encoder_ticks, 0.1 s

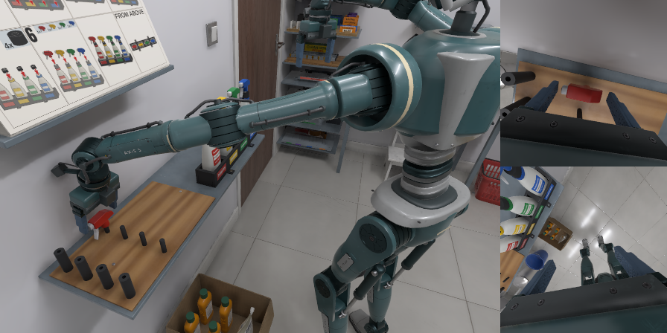R joints 114 2 -88 79 -67 97 -101, 411 69 355, 0 0 -100, 0 -100 0, 110. L joints 60 73 -86 18 115 -60 -19, 330 808 66, 19 16 -97, 64 -77 0, 90. Torso joints 487. Base. Camera -355 739 611, 72 -41 -56, -49 -87 1
3340,2070,1044,2946,1282,3147,896,110,2734,2874,1073,2258,3361,1361,1830,90,487,0,0,2048

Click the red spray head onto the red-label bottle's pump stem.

3339,2070,1043,2946,1282,3147,896,110,2726,2776,1109,2070,3376,1328,1733,90,487,0,0,2048
